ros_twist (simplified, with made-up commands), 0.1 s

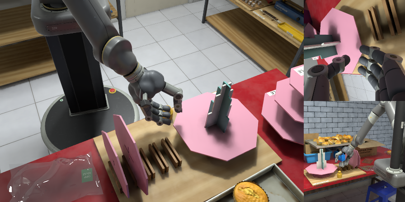R 573 297 129, 24 56 -79, -17 -78 -61, 21, tips 0 -23 176, 30 21 178, 0 22 178, -30 21 178. Camera 1103 87 789, -65 18 -74, 26 97 0

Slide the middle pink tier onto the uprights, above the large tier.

twist: {linear: {x: 0.004, y: -0.038, z: 0.208}, angular: {x: -0.50, y: -0.32, z: 0.25}}
gripper: {position: 0.015}
thumb: {thumb_x: 0.000, thumb_y: 0.050, thumb_z: -0.023}
index: {index_x: 0.000, index_y: -0.028, index_z: -0.012}
middle: {middle_x: 0.000, middle_y: -0.023, middle_z: -0.012}
ring: {ring_x: 0.000, ring_y: -0.028, ring_z: -0.012}
